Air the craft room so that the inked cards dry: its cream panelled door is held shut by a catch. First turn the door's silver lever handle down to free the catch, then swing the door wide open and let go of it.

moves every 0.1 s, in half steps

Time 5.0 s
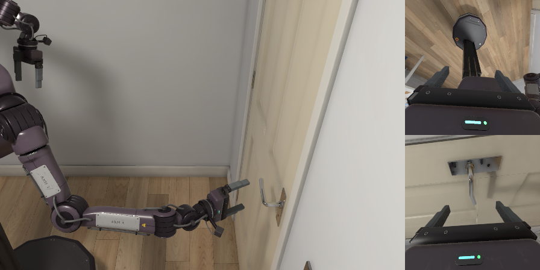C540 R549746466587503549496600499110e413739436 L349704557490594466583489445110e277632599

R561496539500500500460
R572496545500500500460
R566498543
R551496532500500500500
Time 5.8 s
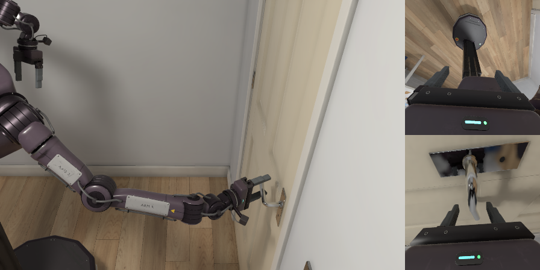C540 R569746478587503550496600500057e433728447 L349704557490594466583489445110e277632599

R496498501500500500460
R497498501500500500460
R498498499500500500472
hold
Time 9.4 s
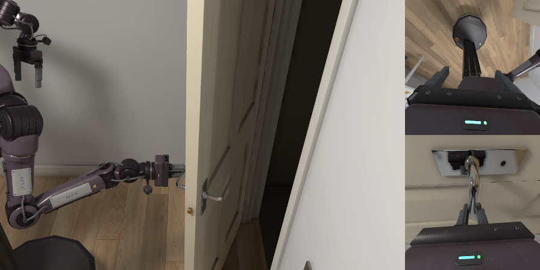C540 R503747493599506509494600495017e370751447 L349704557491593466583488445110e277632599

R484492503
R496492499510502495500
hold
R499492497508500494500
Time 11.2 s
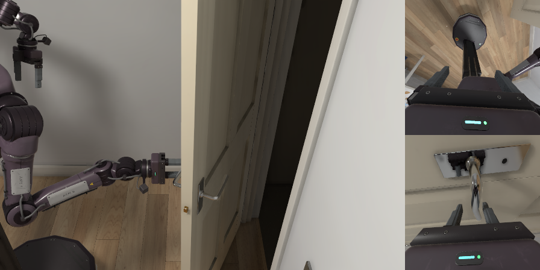C540 R501745494600503508497600501052e367751449 L349704557491594466583488445110e277632599

hold
R480504497
R445504494501496498500
R423516483499490496500e437468449
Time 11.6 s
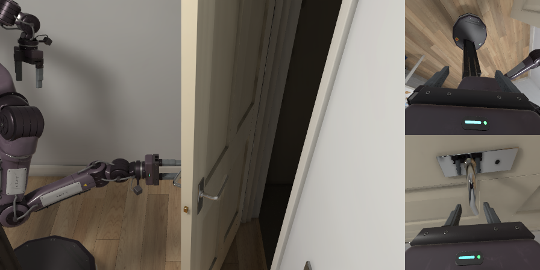C540 R494747493599502511498600501052e362750447 L349704557490593466583489445110e277632599

R424538468500484494500
R443558456501480492500
R468570445501476492500
R485574436501474492500
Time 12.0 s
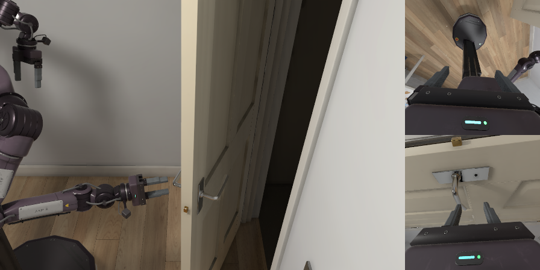C540 R483760483596496526503600501052e352740432 L348704557491594466583488445110e277632599

R495570431502474494500
R504562425501474496500
R507554420501472498500
R513548418498470499500
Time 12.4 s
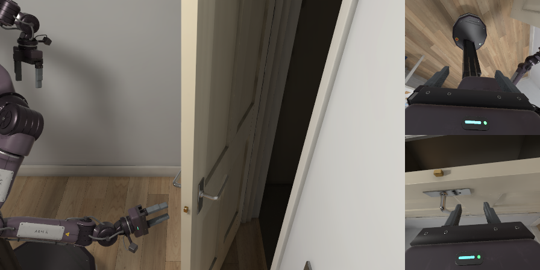C540 R484772468590494543505600503052e358734421 L349704557491594466583488445110e277632599

R521542416498470499500
R537534422497468501500
R552522431497466503500
R564510446496466505500
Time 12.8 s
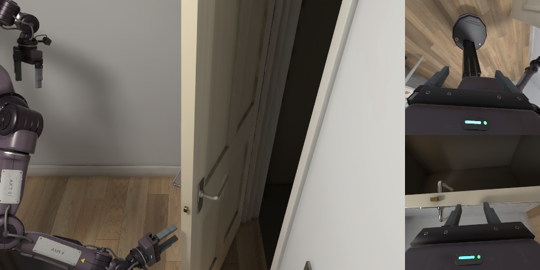C540 R494780450574496567503600503052e376730412 L349704557491594466583488445110e277632599

R570500460494466506500
R570490479494466506500
R566482499493466508500
R555478518491466508500
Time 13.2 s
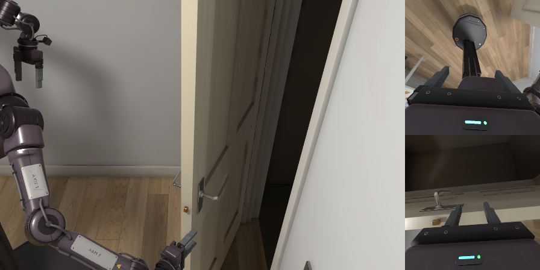C540 R509778447554503584498600498052e404724412 L349704557491594466583489445110e277632599

R545474536491466508500
R532472549491466508500
R518474554493466508500
R503478556495468509500
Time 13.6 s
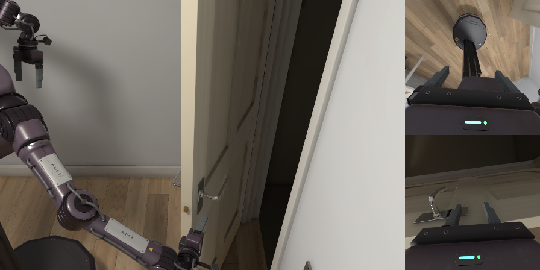C540 R516773458530510595493599492052e426716421 L349704557490594466583489445110e277632599

R495482553496468507500
R491488539498472506500
R494490519
hold
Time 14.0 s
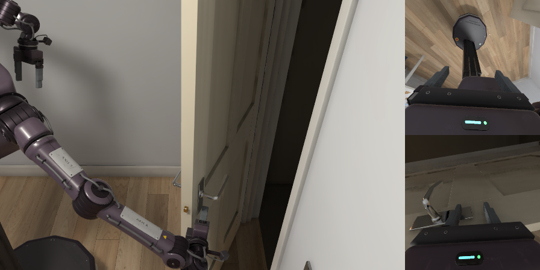C540 R515771464515512598491599490052e434714429 L349704557490594466583489445110e277632599

hold
hold
hold
hold
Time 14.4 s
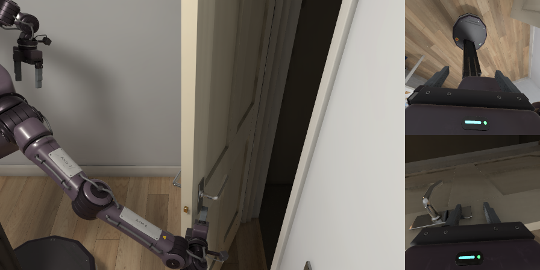C540 R515771464515512598491599490052e434714429 L349704557491594466583488445110e277632599

R496500505
R494502504
hold
R496496501
hold
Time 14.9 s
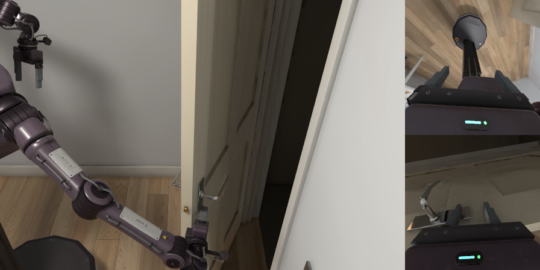C540 R515772465515512598491599490052e434715429 L349704557490594466583489445110e277632599

hold
R479498506500496500500
R454498516499490502500
R436496523501484503500
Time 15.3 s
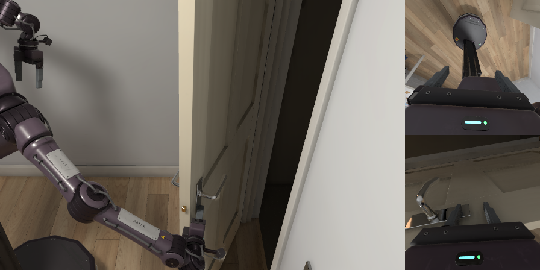C540 R510772467510512599491599489052e432713425 L350704557490594466583489445110e277632599

R418496530505476504500
R410496536505472504500
R401496543507470504500
R395496549507470504500
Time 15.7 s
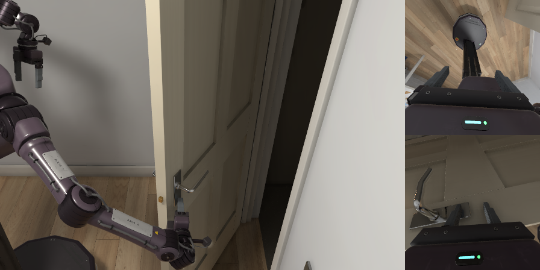C540 R490772476489507599490599492052e429710419 L349704557490594466583489445110e277632599

R394498551507470504500
R398498555507474504500
R400496560507476504500
R401496562507478504500
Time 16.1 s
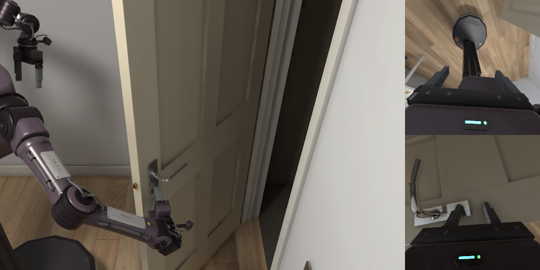C540 R468772489469501595488599495052e426707415 L349704557490594466583489445110e277632599

R405496563508482503500
R408496567506484502500e494498494
R412498570504486501500e496502499
R415498573503490503500e497510503
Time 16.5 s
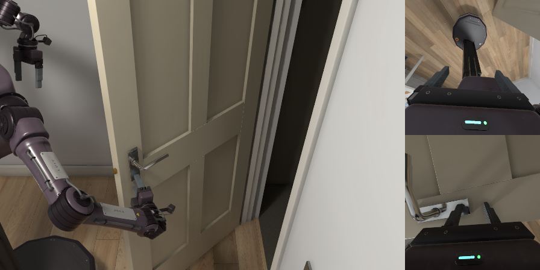C540 R449772504459497591486599497052e425707414 L349704557491594466583489445110e277632599

R418496576503492503500e496514505
R420498577501494503500e497520508
R423498580501496503500e496528511
R426498583502496501500
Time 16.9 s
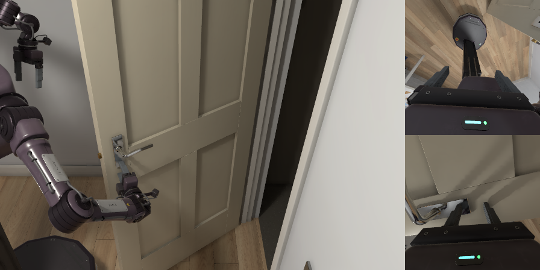C540 R432772521455494589484599499052e423711415 L349704557490594466583489445110e277632599

R430498584502498501500
R434498585501500503500
R435498588
R438498591
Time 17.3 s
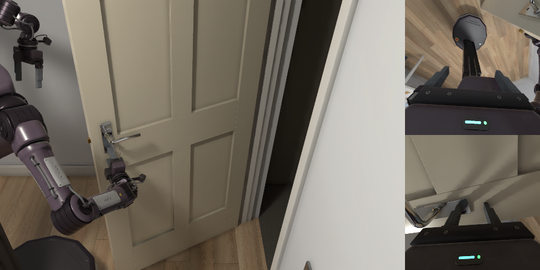C540 R417772541455493589483599500052e421722421 L349704557490594466583489445110e277632599

R442498592499500502500
R445498596
R449498597500502500500
R453498598e489548566
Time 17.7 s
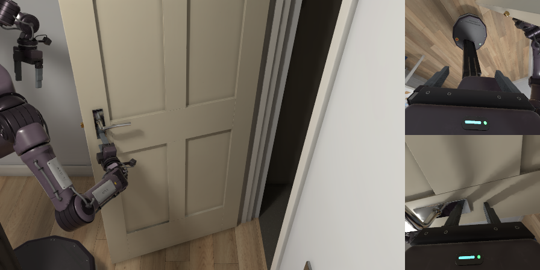C540 R406771562456492589482598500052e418734432 L349704557490594466583489445110e277632599

R455500599499502502500e489544572
R459500598499504502500e487542576
R464498596
R470498591498504499500
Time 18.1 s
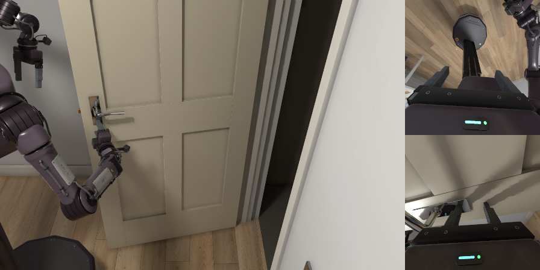C540 R397771584457492590481598500052e416743449 L349704557491594466583488445110e277632599

R474500584
R479500577498504499500
R483498570496504499500
R486498563
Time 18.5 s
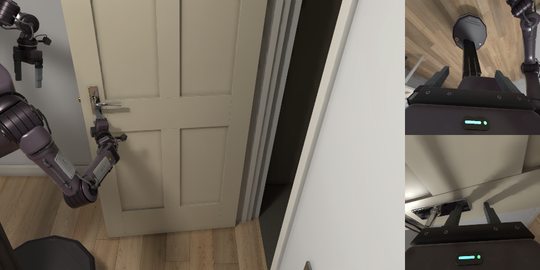C540 R393771602459494591482598499052e412747464 L349704557491594466583488445110e277632599

R488498555498504499500
R491500546
R493498540498502499500
R494498532498502499500
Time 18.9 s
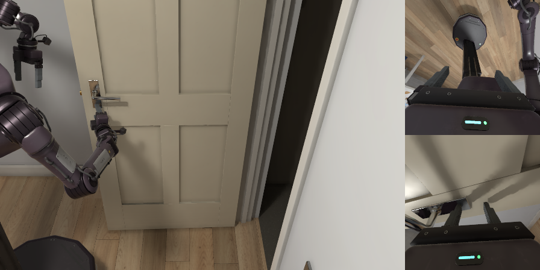C540 R391771612461495592482598498052e410748475 L349704557491594466583488445110e277632599

R496498526
R499500515
R499496504
R499498497
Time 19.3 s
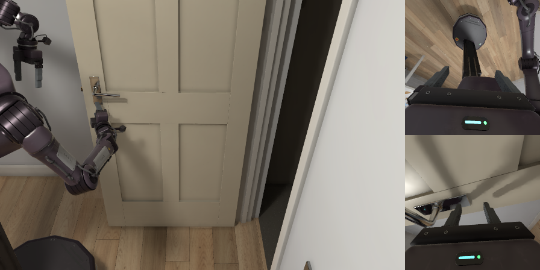C540 R390771616461495592482598498052e409748479 L349704557491594466583488445110e277632599

hold
hold
hold
hold
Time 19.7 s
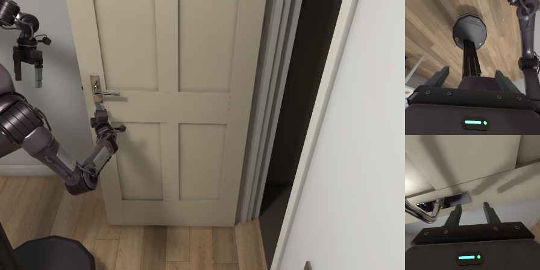C540 R390771615462495592482598498052e409748479 L349704557491594466583488445110e277632599

R504500495
R504500493
hold
hold
hold
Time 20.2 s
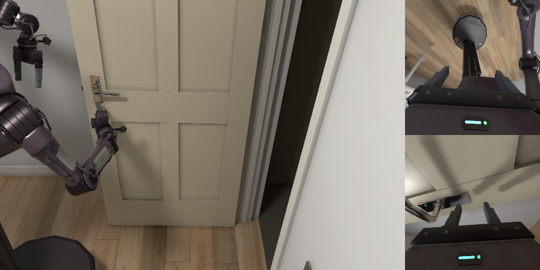C540 R391772615462495592482598498052e409748478 L349704557491594466583488445110e277632599

R509498453
R520498408500500500523
R523498392e520492401
R523496392502500501540e519484405
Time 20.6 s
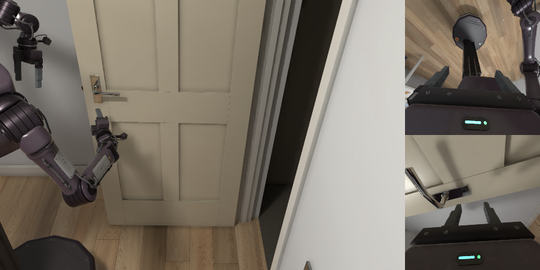C540 R395772600462496592482598497052e412748463 L349704557491593466583488445110e277632599

R523500394502500501540e514478408
R519500403500500500540
R511498442500500500540
R502496482502500501534
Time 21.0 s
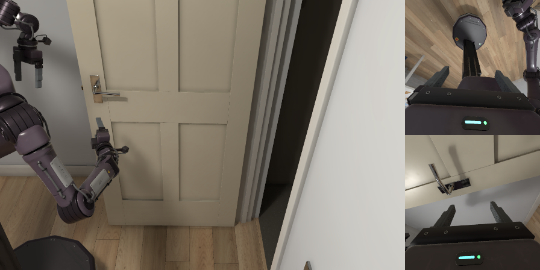C540 R399772581462496592482598497091e414743446 L349704557491594466583488445110e277632599

hold
R500500500
hold
hold
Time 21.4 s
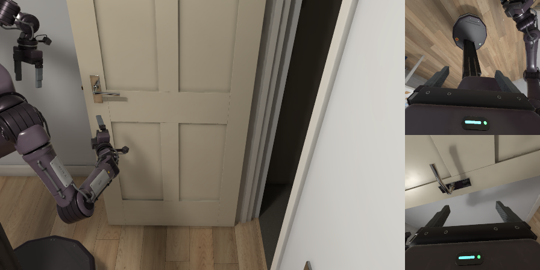C540 R399772581462495592482598498110e414743446 L349704557491593466583488445110e277632599

hold
hold
hold
hold
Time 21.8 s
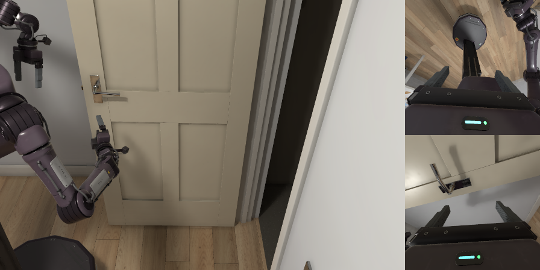C540 R399772580462495592482598498110e414743446 L349704557491594466583488445110e277632599

hold
hold
hold
hold
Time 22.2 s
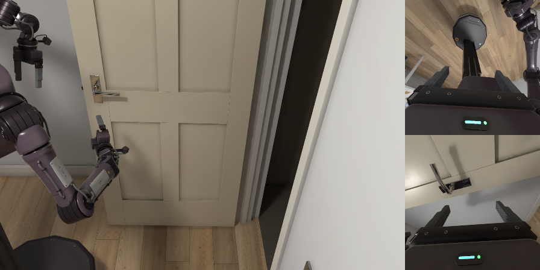C540 R399772581462495592482598498110e414743446 L349704557491594466583488445110e277632599

done
